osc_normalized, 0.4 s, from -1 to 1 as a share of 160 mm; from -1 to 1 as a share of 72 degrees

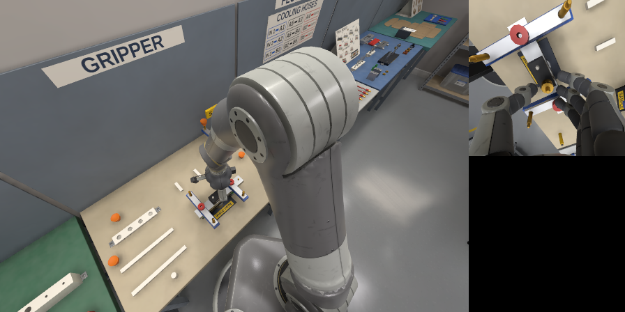R 362 288 997, 5 2 -100, 91 41 6, 36, tips 0 -30 176, 30 28 178, 0 29 178, -30 29 178. Base. Camera 12 169 1725, 59 10 -80, 17 -99 0

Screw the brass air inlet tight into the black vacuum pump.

[0.012, -0.007, -0.002, -0.003, 0.001, 0.640, 0.53, 0.000, 0.000, 0.000, 0.000, 0.000, 0.000, 0.000, 0.000, 0.000, 0.000, 0.000, 0.000, 0.000, 0.000, 0.000]
